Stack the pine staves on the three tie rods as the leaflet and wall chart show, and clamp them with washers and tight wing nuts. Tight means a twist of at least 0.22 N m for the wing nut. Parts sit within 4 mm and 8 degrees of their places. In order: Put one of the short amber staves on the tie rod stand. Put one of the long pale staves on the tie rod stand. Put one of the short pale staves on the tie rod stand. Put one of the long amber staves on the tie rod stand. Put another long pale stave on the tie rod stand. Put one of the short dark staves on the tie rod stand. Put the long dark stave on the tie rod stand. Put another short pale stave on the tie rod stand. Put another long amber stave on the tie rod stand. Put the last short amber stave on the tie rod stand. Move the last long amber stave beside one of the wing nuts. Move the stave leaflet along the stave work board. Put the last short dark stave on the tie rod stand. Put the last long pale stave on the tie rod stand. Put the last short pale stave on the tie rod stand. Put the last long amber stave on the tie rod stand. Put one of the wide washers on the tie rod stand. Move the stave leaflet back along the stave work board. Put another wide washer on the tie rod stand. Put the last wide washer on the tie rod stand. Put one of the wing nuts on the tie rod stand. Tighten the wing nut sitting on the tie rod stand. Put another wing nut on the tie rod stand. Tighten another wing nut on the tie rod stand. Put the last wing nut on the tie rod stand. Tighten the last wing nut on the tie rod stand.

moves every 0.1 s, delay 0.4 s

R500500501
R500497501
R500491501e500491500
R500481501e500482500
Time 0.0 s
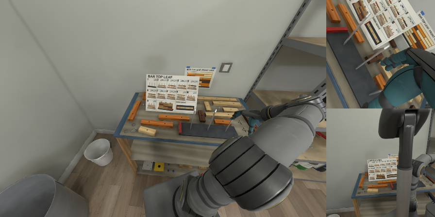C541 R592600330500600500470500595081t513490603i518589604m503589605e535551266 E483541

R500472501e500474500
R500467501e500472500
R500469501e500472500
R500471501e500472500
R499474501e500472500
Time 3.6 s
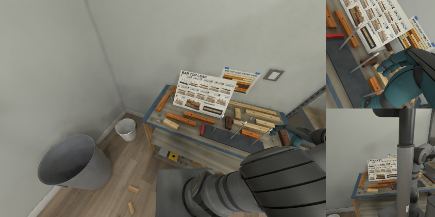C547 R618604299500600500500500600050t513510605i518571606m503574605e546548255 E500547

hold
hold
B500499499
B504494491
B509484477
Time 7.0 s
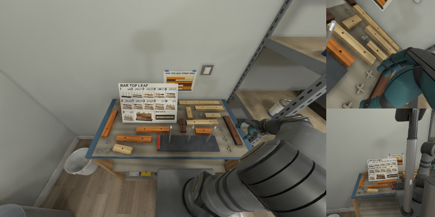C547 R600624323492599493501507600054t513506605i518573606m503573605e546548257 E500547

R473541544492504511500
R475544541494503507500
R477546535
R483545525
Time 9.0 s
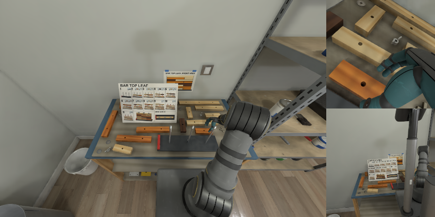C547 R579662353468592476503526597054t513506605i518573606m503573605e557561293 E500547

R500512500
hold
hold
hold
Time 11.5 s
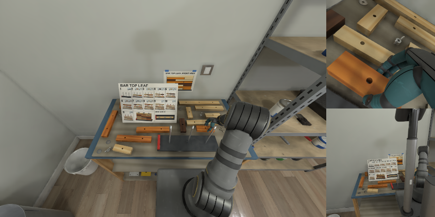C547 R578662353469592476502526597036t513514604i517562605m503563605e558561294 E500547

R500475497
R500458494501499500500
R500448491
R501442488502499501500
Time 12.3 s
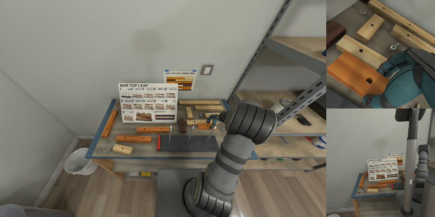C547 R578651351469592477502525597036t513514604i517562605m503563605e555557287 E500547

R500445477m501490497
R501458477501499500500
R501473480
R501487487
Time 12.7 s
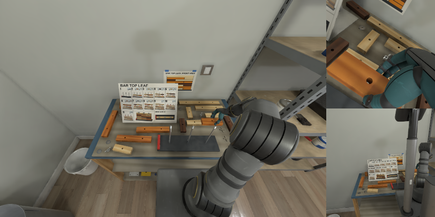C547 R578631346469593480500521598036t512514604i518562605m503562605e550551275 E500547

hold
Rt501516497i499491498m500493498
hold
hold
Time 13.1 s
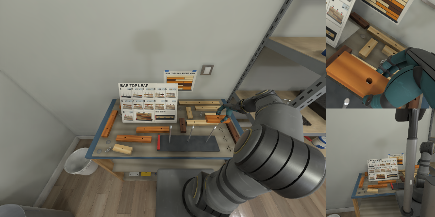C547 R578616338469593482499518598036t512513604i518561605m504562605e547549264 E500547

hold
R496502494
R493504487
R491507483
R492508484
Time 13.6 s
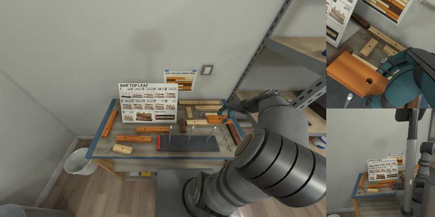C547 R578614337469593482498519598036t512513604i517561605m504562605e546549262 E500547

R495508490499500500500
R498507496
R500506500
R500507501
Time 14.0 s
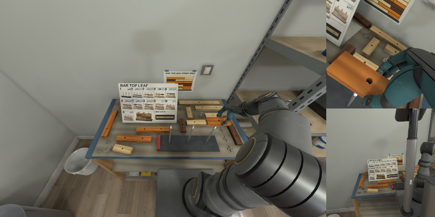C547 R576616334469593482498519598036t512513604i517561605m504562605e545548259 E500547

R500507501
R500506500
hold
hold
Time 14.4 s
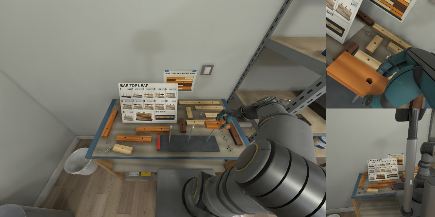C547 R575618331469593481499519598036t512513604i517561605m504562605e544548257 E500547

hold
R500503501500500499500
R500506501501500498500
R500509500
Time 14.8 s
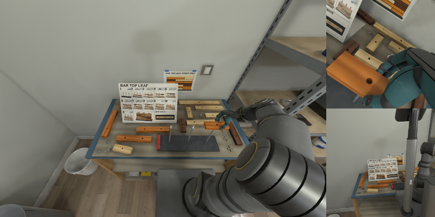C547 R575620331469593481498519598036t512513604i517561605m504562605e544548258 E500547

R500510500
R501510500
R500509501
R500507501
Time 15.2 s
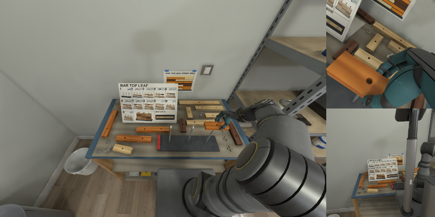C547 R575622331470594482499519598036t512513604i517561605m504562605e544548257 E500547

hold
hold
hold
R501508500500500501500
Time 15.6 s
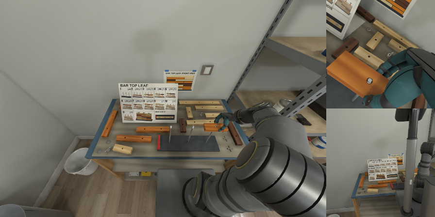C547 R575625331470594482499518598036t512513604i517562605m504562605e545548258 E500547

R501518500501500502500
R501534500
R501546501
R500554501
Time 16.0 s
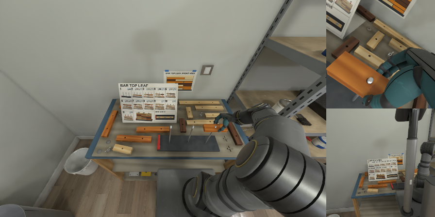C547 R575626331470594482499518598036t512513604i517562605m504562605e545548259 E500547

R500557500t502518497i500489498m500491497
R500557500t502521496i500488497
R501555500t502523495i500486497m500490497
R501544500
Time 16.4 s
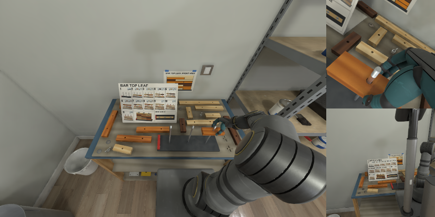C547 R575639331469593483498518598036t512513604i517562605m504562605e548549266 E500547

R502531500
R501520500
R501516500t501520496i499489497m500491497
R500515500t500516497i499491498m500493497
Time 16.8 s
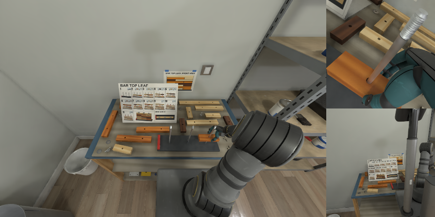C547 R575658331469593483498518598036t513513604i518561605m504562605e553553278 E500547

R500514500
R501512500i500491498
R502510500
hold
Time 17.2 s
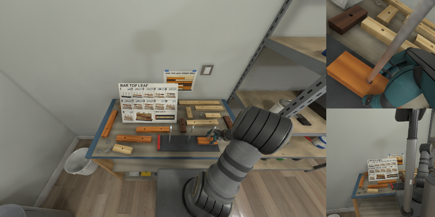C547 R575664331469593483498518598036t513513604i517561605m503562605e556555283 E500547

hold
R501501501t500517497i500490498m500492498
Rt500520496i500489498
Rt500522495i500487497m501491497
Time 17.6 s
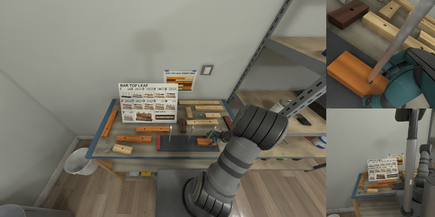C547 R576668331469593483498518598036t513513604i517562605m503562605e558556285 E500547

Rt500523495
Rt500512498i500493499m500495499
R501499500t500499500i499500500m499500500
Ri500501500m499501500
Rt500499500i500502500m500502500
Rt500499500i500502500m500502500
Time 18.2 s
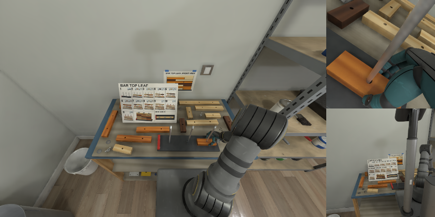C547 R576668331469593483499518598036t513513604i518561605m504562605e558557286 E500547

Rt500498500i500503500m500503500
Rt500492500i500509500m500508500
Rt500494500
Rt499497500
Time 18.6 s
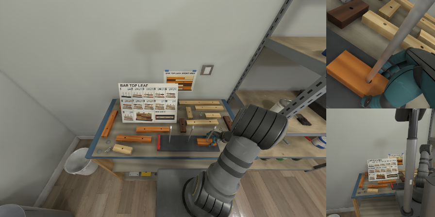C547 R576668331469593483499518598041t513511605i518564606m503564605e558557285 E500547

R500497501
R501487501m500501500
R504476504
R518473515
R533477529
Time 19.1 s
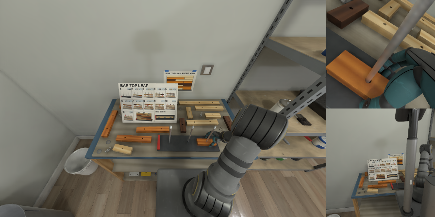C547 R576668331469593483499518598054t513505605i518572606m503572605e558556285 E500547

R542485543
R541491553
R533495560
R525497564501500499500e511530538
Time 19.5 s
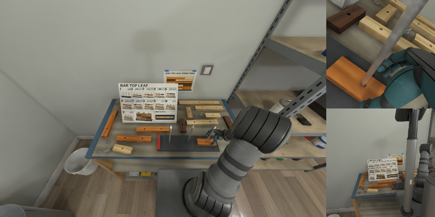C547 R577662332469594483499517598054t512506605i518573606m503572605e556555283 E500547

R518499567503500497500
R514500568506500495500
R510501569510500491500
R508502568513500488500
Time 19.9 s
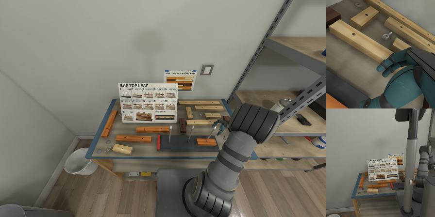C547 R591658350469593482498518598054t512506605i518573606m503572605e562564295 E500547

R506502568515500486500
R506502568516501485500
R505502568516501485500
R505503566515502486500
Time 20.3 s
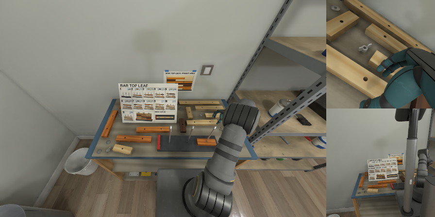C547 R596658370473595486499514599054t512506605i518573606m503572605e563571303 E500547

R504506556512502489500
R504509543508502492500
R503508525505501495500
hold
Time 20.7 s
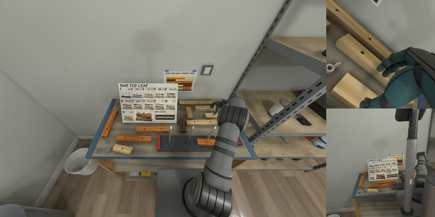C547 R599658393489599502500498600054t512506605i518573606m503572605e564580310 E500547

hold
R500499501
hold
hold
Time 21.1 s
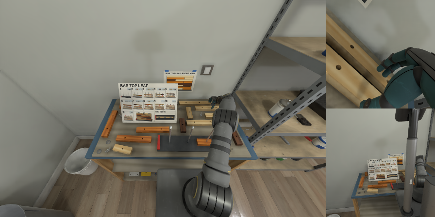C547 R600661409499599513500487599054t512506605i518573606m503572605e564592315 E500547

R500507501
R500515502
R500522502
R499524501
R499522500
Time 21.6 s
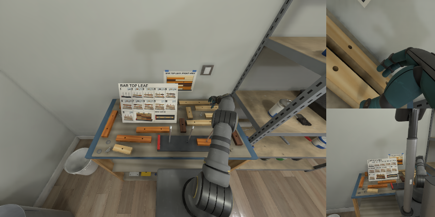C547 R600661410500599514501486599054t512506605i518573606m503572605e564592315 E500547

R500519500
R500512500
hold
hold
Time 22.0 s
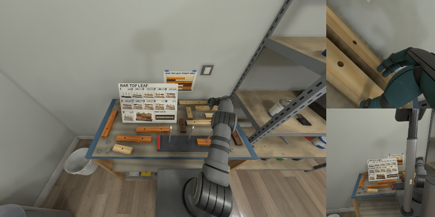C547 R600668410500599514500486599054t512506605i518573606m503572605e566596316 E500547

hold
Rm500501501
hold
Rt500505500i500495500m500495501
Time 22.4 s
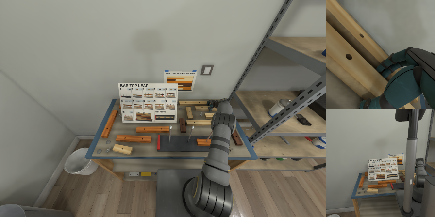C547 R600672411500599514501486599054t512506605i518573606m503572605e566598317 E500547

Rt500511500i500489500m500489500
Rt500511500i500489500m500488500
Rt500511500i500488500m500487500
Rt500502499i500498499m500499499
Rt501511498i499495498m500497498
Rt502520495i499490497m500496497
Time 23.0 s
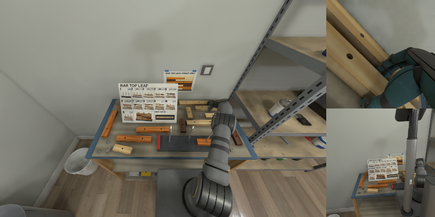C547 R600672410500599514501486599038t512513605i518564606m503564606e566598317 E500547

Rt502522495i499488497m500494497
R501497500t502522495i500486497m500491498
R501494500
R500489500t501522495
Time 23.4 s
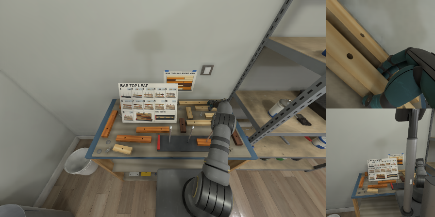C547 R600672410500599514500486599037t513514604i518562605m503563605e566598317 E500547

R500483500
R500479500
R500476500e493488498
R500479500e494490499
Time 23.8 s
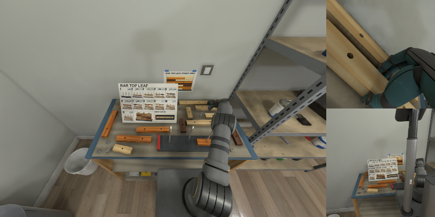C547 R600671410500599514501486599035t513514604i518562605m503562605e566597316 E500547

Re495494499
hold
hold
hold
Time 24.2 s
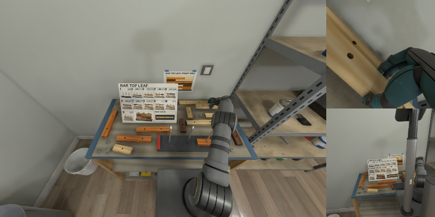C547 R600664411500599514500486599035t513514604i518562605m503562605e564594316 E500547

R491492492
R482484483
R469474472
R461468465
R455465461
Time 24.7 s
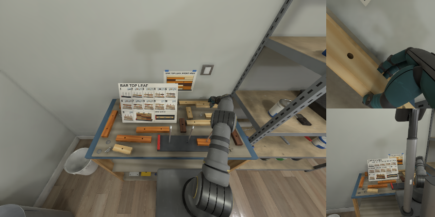C547 R600662410500599514501486599035t513514604i518562605m503562605e564592316 E500547

R453464459
R452465460499499500500
R450467461
R447469464498499500500
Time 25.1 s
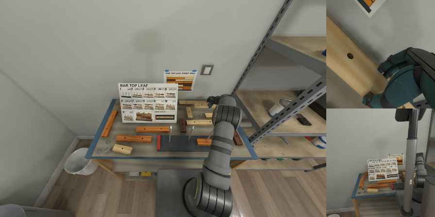C547 R592656403500599514501486599035t513514604i518561605m503562605e559579310 E500547

R444472468497500500500
R440476473496500500500
R437480478495500500500
R434485484495499500500
